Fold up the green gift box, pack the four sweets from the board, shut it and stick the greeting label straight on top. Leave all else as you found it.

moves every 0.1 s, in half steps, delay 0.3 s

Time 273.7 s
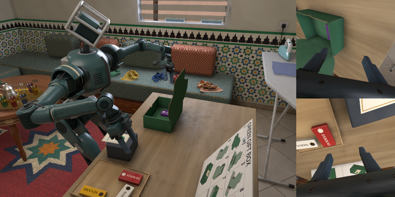C528 R479653430542589484536499593060e382617440 L532647586506576435551553567080e486613683

R495500489
hold
hold
R500524500
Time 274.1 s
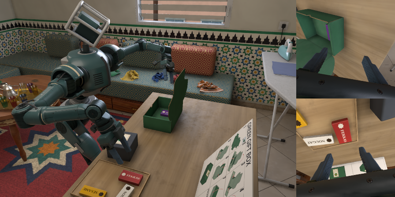C528 R474653418542589484536500593060e378616441 L532647586506576435551553567080e486613683

R501550498
R502570497
R504576498
R501572498
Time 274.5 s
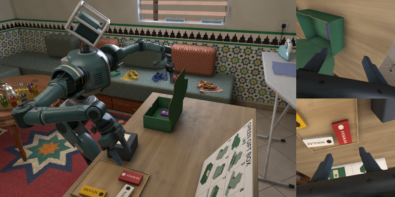C528 R474654418542589484536500593060e378617441 L532647586506576435551553567080e486613683

R500560500
R500550500
R500542500
R500526500
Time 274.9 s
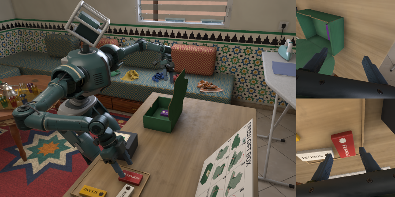C528 R474671418542589484536500593060e377619441 L532648586506576435551553567080e486613683

hold
hold
R500498500500500500497
hold
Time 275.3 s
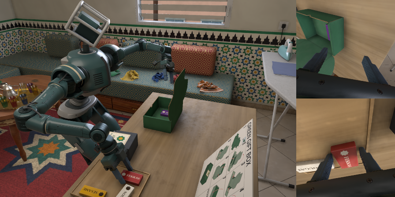C528 R474678418542589484536500593060e378620441 L532648586506576435551553567080e486613683

R500500500500500500497
R500500500500500500497
hold
R500500500500500500497
hold
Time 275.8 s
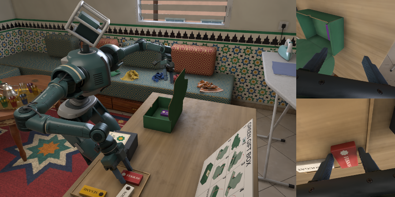C528 R474678418542589484536500593057e378620441 L532648586506576435551553567080e486613683

R500500500500500500497
hold
R500500500500500500497
hold
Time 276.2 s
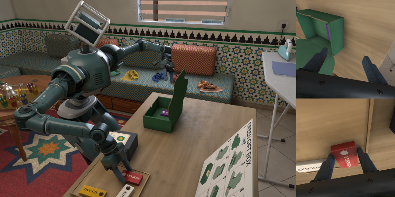C528 R474678418542589484536500593051e378620441 L532648586506576435551553567080e486613683

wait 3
R500472500500500500497
R502444501
R504426508
R506430516
R512442531
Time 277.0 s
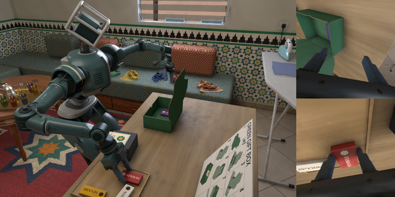C528 R474677418542589484536500593049e378620441 L532648586506576435551553567080e486613683

R521458547e515490496
R530472568e524492495
R536482587e533496492
R544488606
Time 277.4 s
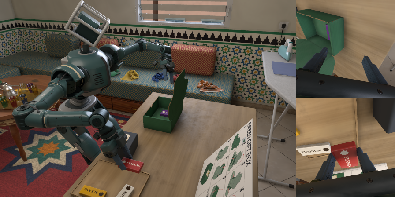C528 R475662421542589484536500593049e378618441 L532647586506576435551553567080e486613683

R549488617500502500500
R550488622
R550488622
R550490625
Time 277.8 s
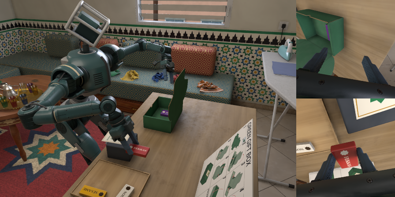C528 R483658439542589484536500593049e385617440 L532648586506576435551553567080e486613683

R548492625e604494516
R547492627
R543494625
R539496627
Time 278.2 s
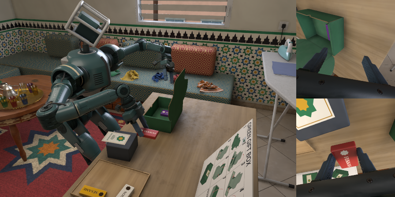C528 R493655464542589483537500593049e404618440 L532647586506576435551553567080e486613683

R538498626500502500500
R537500613
R533506598
R528518577
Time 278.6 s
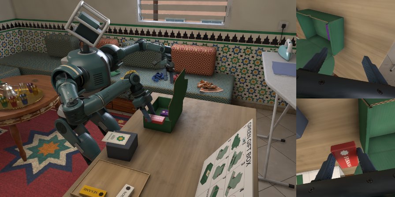C528 R502654491542589483537500593049e428617447 L532647586506576435551553567080e486613683

R524532559
R524552542
R524568532
R518574520
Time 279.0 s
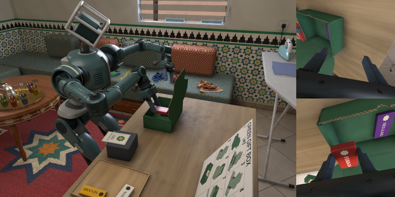C528 R509656512542589482538501592049e446617460 L532647586506576435551553567080e486613683

R511572513
R504562505
R502552501
R501530498
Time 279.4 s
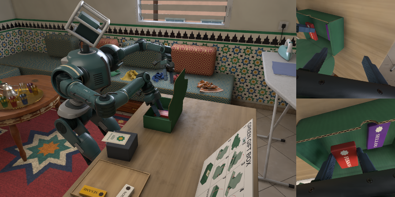C528 R514669519542589482538501592049e451623465 L532648586506576435551553567080e486613683

R500512500500500500515
hold
hold
hold
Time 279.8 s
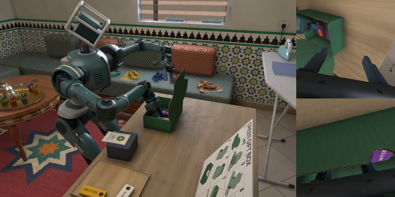C528 R515679520542589483538500593049e451628466 L532648586506576435551553567080e486613683

hold
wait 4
R501498498
hold
hold
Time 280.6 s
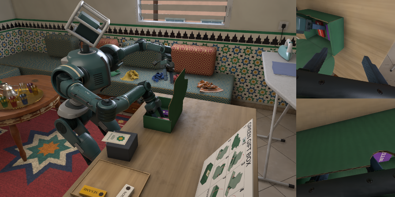C528 R515679520542589483538500593064e451628466 L532648586506576435551553567080e486613683

hold
R501478498504500508500
R502452497507500517500
R504426495511500525500
R504416495514500532500
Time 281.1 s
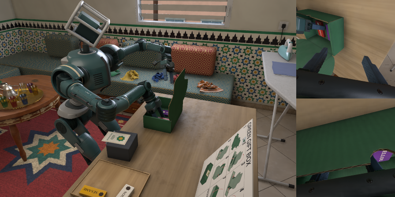C528 R515679520542589483538500593064e451628466 L532648586506576435551553567080e486613683

R503422490513502529500
R497440483509506521497
R487460471505512514500
R479474458503518510497
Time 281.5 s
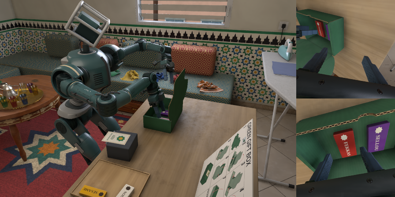C528 R515666519526596489538500592064e453621467 L532647586506576435551553567080e486613683

R468486435500526503500
R458494418498532499497
R448498398497542498500
R442498389497546498500
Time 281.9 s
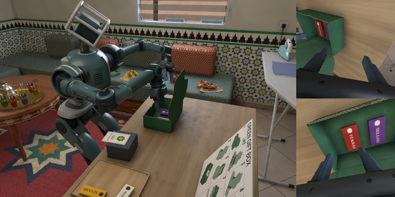C528 R513656513514599493545500589059e452616466 L532648586506576435551553567080e486613683

R438498381497548498500
R438498381497550498500
R439498382497550498500
R443498380497548498500
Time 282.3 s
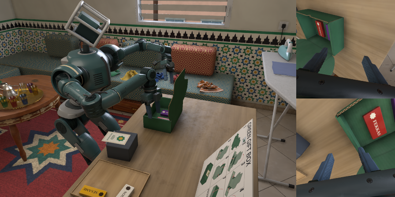C528 R503655493512598488568500573056e439616454 L532648586506576435551553567080e486613683

R452498379498548499500
R458500374498548499500
R466500372499548502500
R470498370499548502500
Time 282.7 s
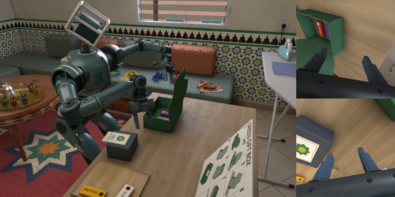C528 R490654468509598482590500544056e420616444 L532647586506576435551553567080e486613683

R473498372500546500500
R472498371498548499500
R471498373500548500500
R474496375499546502500
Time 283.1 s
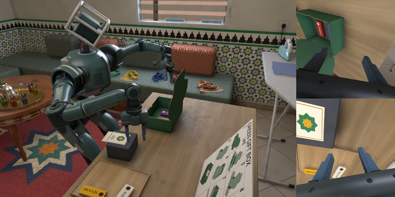C528 R483654441502598480599500511056e409616441 L532648586506576435551553567080e486613683

R475498381499544502500
R478500390498540499500
R481498413498532499500
R489498440498522499500
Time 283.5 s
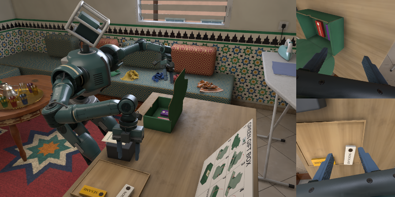C528 R476654414495598481597500476056e408616441 L532647586506576435551553567080e486613683

R498498472497510500500
R503500490
hold
hold
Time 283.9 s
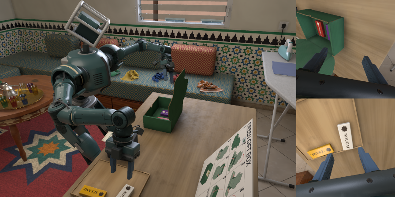C528 R472654396490598483588500453056e413614442 L532647586506576435551553567080e486613683

R502500501500500500500
hold
R500512500
R500534500
R500558500500502500500
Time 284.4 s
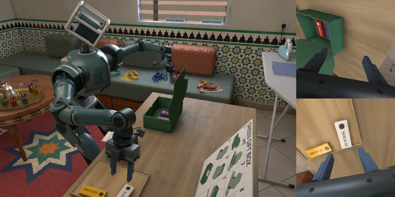C528 R472654394490598482588500452056e414614442 L532647586506576435551553567080e486613683

R500574500
R500576500500502500500
R500568500
R500556500
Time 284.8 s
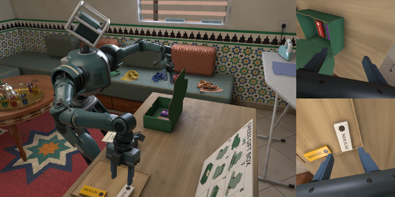C528 R472660394490598482587500452056e414617442 L532647586506576435551553567080e486613683

R500548500
R500532500
R500516500
hold
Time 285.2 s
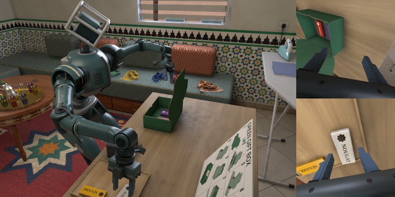C528 R472674394489598482587500451056e413622442 L532648586506576435551553567080e486613683

hold
R500500500500500500497
hold
R500500500500500500497
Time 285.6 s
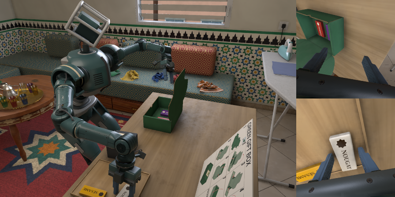C528 R472679394490598482587500451056e413624442 L532648586506576435551553567080e486613683

hold
R500500500500500500497
hold
R500500500500500500497
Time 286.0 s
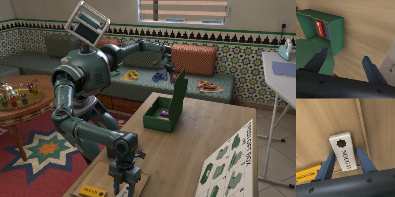C528 R472679394490598482587500451050e413624442 L532648586506576435551553567080e486613683

hold
R500500500500500500497
hold
R500500500500500500497
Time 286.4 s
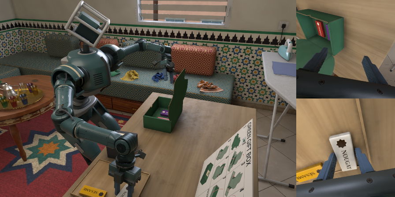C528 R472679394490598482587500451044e413624442 L532648586506576435551553567080e486613683

hold
R500500500500500500497
hold
R500500500500500500497
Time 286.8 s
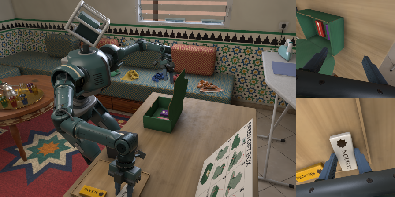C528 R472679394490598482587500451039e413624442 L532648586506576435551553567080e486613683

hold
R500500500500500500497
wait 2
R500470500
R502440501
R501426508500498500500
R503430520500494500500
R505444533500488500500
R509456549500480500500
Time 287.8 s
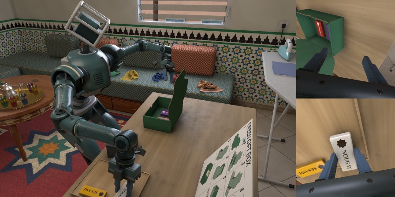C528 R472673394490598482587500451039e413622442 L532648586506576435551553567080e486613683

R516472571500472500500
R520484588500466500500
R525490609500458500500e481496496
R529490624500450500500e490494497
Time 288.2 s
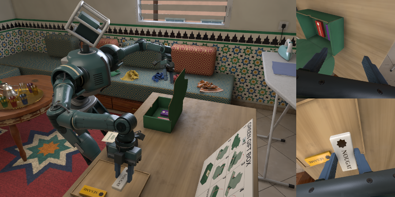C528 R473661401491598481591500459039e410618441 L532648586506576435551553567080e486613683

R530490633502448501500
R531490635502446501500
R532488634503448500500
R531490635500448500500
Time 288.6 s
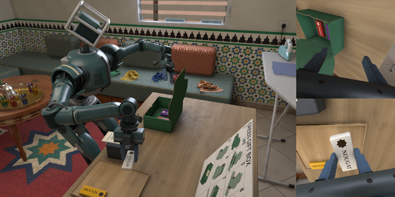C528 R478658423498598478599499487039e406617440 L532647586506576435551553567080e486613683

R536492635500446500500
R541492631502446501500
R551492628502448501500
R557494627502448501500
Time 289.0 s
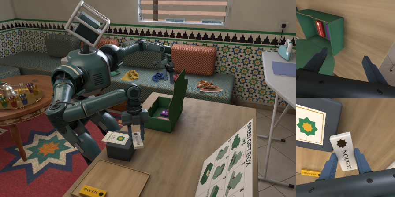C528 R485656451505598479597500525039e411617441 L532647586506576435551553567080e486613683

R562498626501446498500
R564498623501448498500
R562498619500448500500
R559498614500452500500
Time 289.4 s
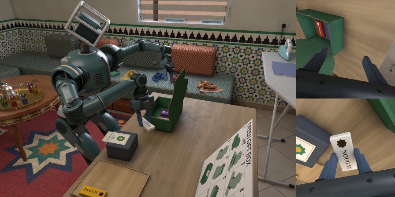C528 R493654475511598482583500556039e427617447 L532647586506576435551553567080e486613683

R551498601500460500500
R543498588501470498500
R544498593501480498500
R545500602
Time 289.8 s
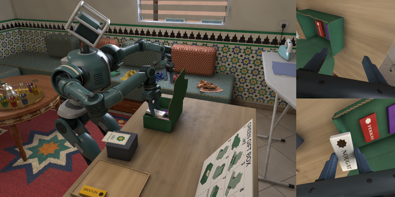C528 R508654503517598489552500585039e445616459 L532648586506576435551553567080e486613683

R541510594500498500500
R535522575
R533540553
R530554537
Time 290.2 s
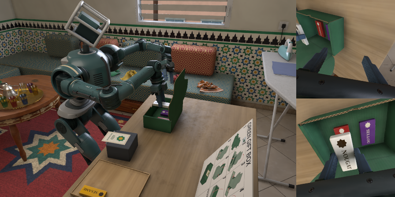C528 R517654523519598492539500592039e457615473 L532647586506576435551553567080e486613683

R522564524
R515568513
R508564506
R502554501
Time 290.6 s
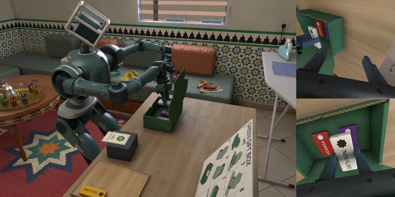C528 R524661536519598492538500592039e464618485 L532648586506576435551553567080e486613683

R500530500
R500512500500500500515
hold
hold
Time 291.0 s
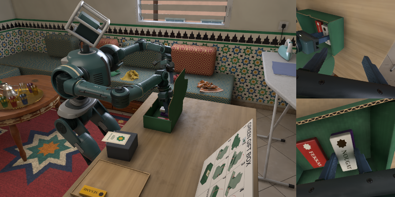C528 R526674538519598492538500592039e465624487 L532648586506576435551553567080e486613683

hold
hold
hold
R496470499500500503500
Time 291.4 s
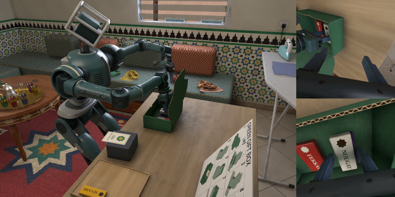C528 R526676538519598492538500592054e465625487 L532648586506576435551553567080e486613683

R491438499504500505500
R490420497504500508500
R489422492503500510497
R486438482503500510500
R481458464505500511500
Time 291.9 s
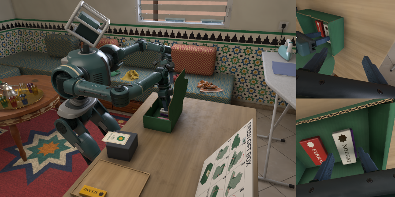C528 R525668538517598494539499592054e465621487 L532647586506576435551553567080e486613683

R473478441506500512500
R467492422507500515500 L500500500
R462498419505504514500
R463500424503512512500e462498443
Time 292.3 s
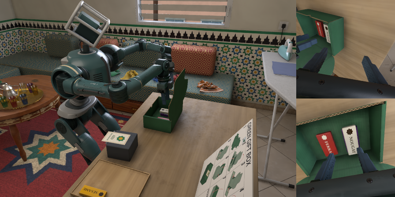C528 R522656532510599496538500592051e464615484 L532648586506576435551553567080e486613683

R463500442503520507500e465488450 Le500498500
R462500450502530504500e463490452
R455500450500542503500e459500448 Le498498499
R446498439500552500500e446504441
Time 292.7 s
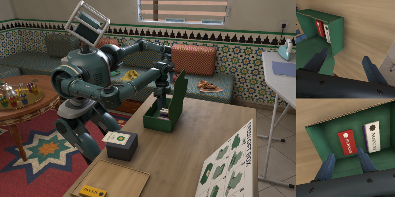C528 R515655518502600500542500591051e457615472 L532647586506576435551553567080e486613683

R437500433500558500500e436504439 Le500508500
R434496430500560500500
R434500428499562502500
R435496429500562500500
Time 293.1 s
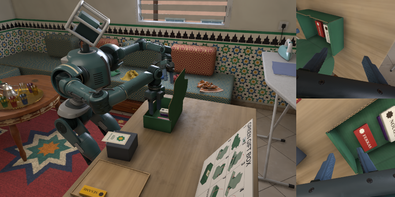C528 R504655504501600500570499572051e447615461 L532647586506576435551553567080e485613683

R434500430502562501500
R434500428502564501500
R437498427499562502500
R438498426499562502500
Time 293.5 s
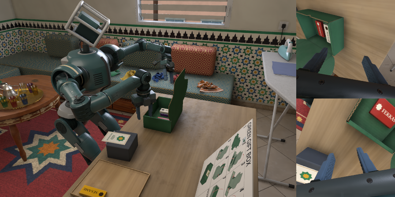C528 R490655490501600500594499534051e431615449 L532647586506576435551553567080e486613683

R440498422500562500500
R447500420502562501500
R452500416502562501500
R459500414499562502500
